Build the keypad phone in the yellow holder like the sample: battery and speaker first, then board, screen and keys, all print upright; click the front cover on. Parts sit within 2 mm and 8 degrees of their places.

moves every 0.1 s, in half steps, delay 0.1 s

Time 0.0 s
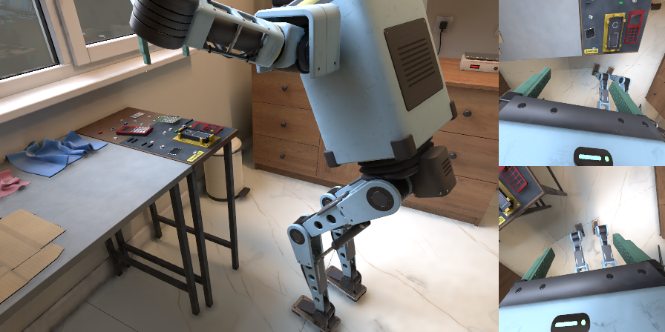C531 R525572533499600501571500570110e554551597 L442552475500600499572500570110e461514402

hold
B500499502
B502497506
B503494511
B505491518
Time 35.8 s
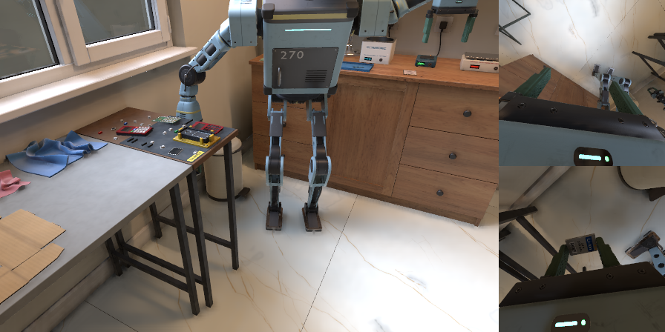C531 R421733616501600498575500566052e431603626 L653555524500600500400500507110e690508591

R500480502e507482502 L500482500e500474500
R501490504502500501500e502490501 L500490500502500500500
R499496504e500496500
R498498500500500500500e498498500
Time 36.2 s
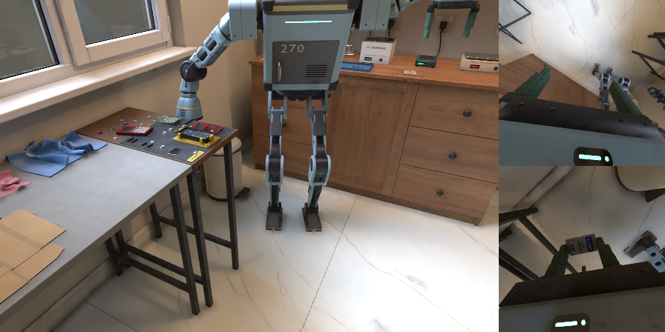C531 R422729617500600500575500566052e433599627 L653552524501600501400501507110e690502591

hold
hold
hold
R511490493500496500500
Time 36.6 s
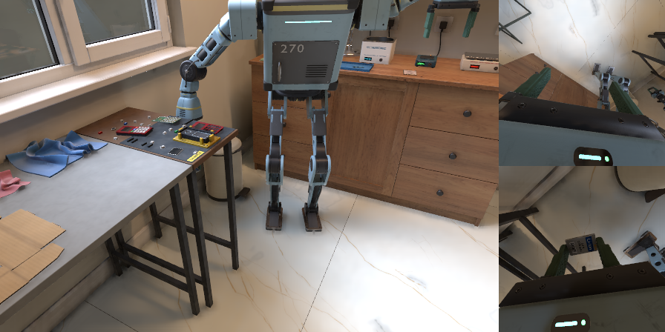C531 R421729617501600499575500566052e433598627 L653552524501600501400501507110e690502591

R524482488500492500500
R532474480500490498500e489476532
R536466479500488498500e495476545
R537462474500484500500e493474537
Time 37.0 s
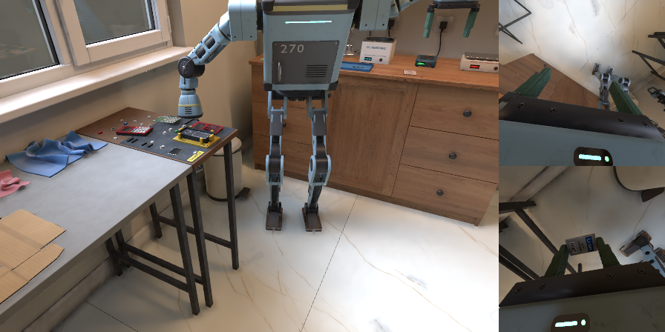C531 R426725614501600500571500570052e431595629 L653552524501600501400501507110e690502591

R548454468500478500500
R563440455500470500500
R570430452500464500500
R574430451500460500500
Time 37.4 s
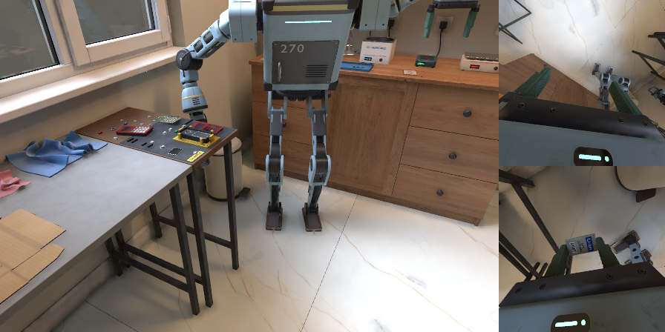C531 R440711605501600500554500584052e427587637 L653552524501600501400501507110e690502591

R574430451500458500500
R574430451500458500500
R577430452500456498500
R577430452500452498500
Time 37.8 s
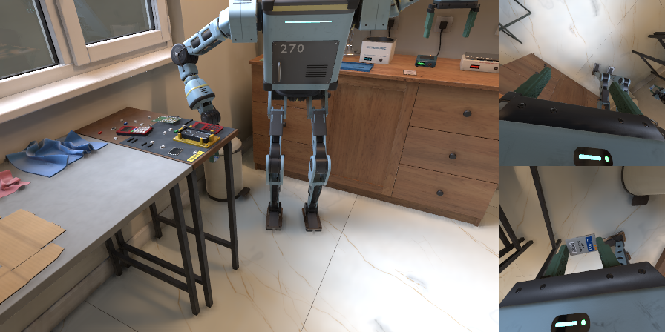C531 R453698596500600499529501596052e424583635 L653552524501600501400501507110e690502591

R575430453500452500500
R574430451500452500500
R574430451502450500500
R574430451502450500500e501522456
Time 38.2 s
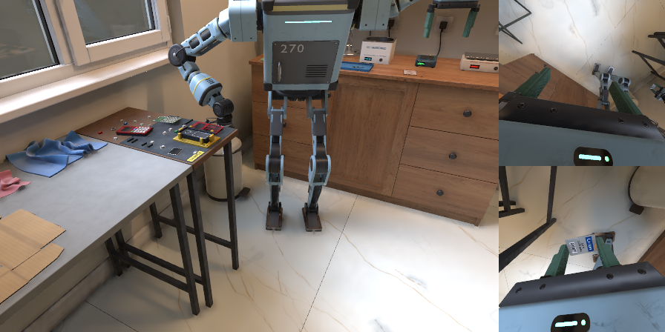C531 R469683586500600499493501600052e422583629 L653552524501600501400501507110e690502591

R574432449501450498500e506528451
R571432447500448498500
R571430447500448500500
R571430445500450500500
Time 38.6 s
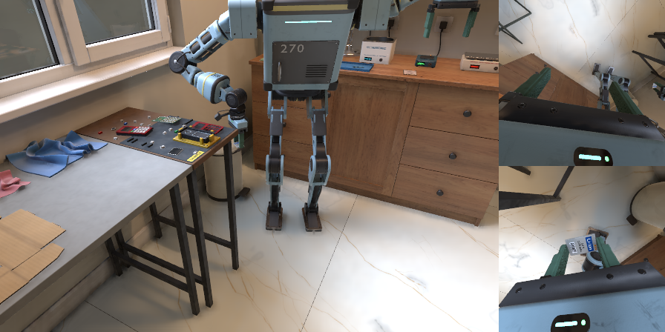C531 R487665574500600499452501588052e425591617 L653552524501600501400501507110e690502591

R567430440502450500500
R565430436502450500500
R562430433500450500500
R560432434500450500500e543522390
